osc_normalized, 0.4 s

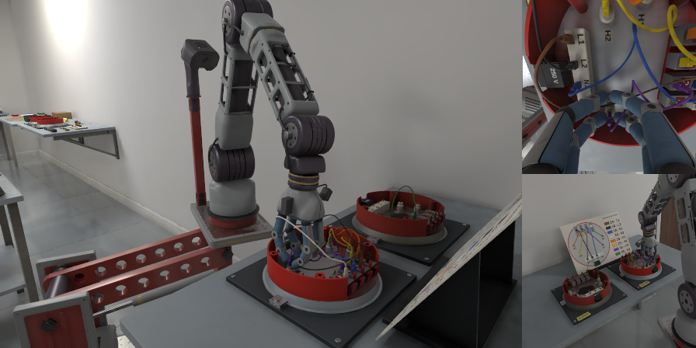R 313 -468 57, -9 0 -100, 38 -92 -3, 0, tips 18 -8 147, 18 8 146, -18 14 146, -18 -11 146. Base. Camera 23 -1037 414, 34 90 -27, 93 -36 -2

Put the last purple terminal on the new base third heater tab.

[-0.017, -0.006, 0.016, 0.000, 0.000, 0.000, 1.00, 0.000, 0.000, 0.000, 0.000, 0.000, 0.000, 0.000, 0.000, 0.000, 0.000, -0.042, 0.006, 0.000, 0.000, 0.000]
